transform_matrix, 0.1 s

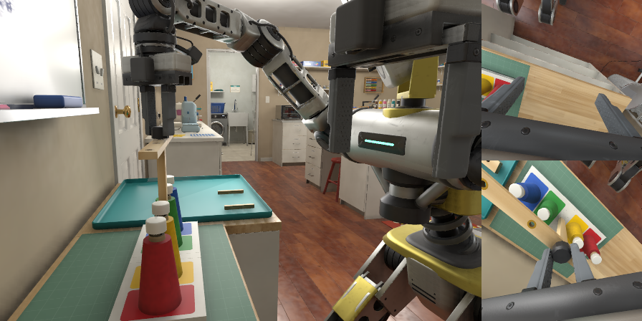R 507 -88 265, 0 0 -100, -73 69 0, 28. L 340 253 269, 0 0 -100, 0 100 0, 110. Base. Camera 535 459 304, -30 -94 -18, -95 31 0
right matrix: -0.686 -0.727 -0.003 0.507 -0.727 0.686 0.002 -0.088 0.000 0.003 -1.000 0.265; gripper: 0.028
left matrix: -1.000 0.000 0.000 0.340 0.000 1.000 0.001 0.253 0.000 0.001 -1.000 0.269; gripper: 0.110
base: 0.000 0.000 0.000

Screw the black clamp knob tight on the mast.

right matrix: -0.687 -0.727 0.006 0.507 -0.727 0.687 0.000 -0.088 -0.004 -0.004 -1.000 0.265; gripper: 0.043
